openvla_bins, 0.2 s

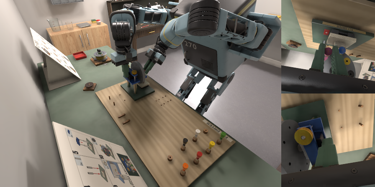R -73 -95 722, 3 77 64, -83 37 -42, 0. L 27 -131 830, -56 81 16, 56 52 -65, 14. Base. Camera 522, -3 -77 -64

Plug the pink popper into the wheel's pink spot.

128 128 128 128 128 128 0 126 129 127 128 128 128 1 128 128 128
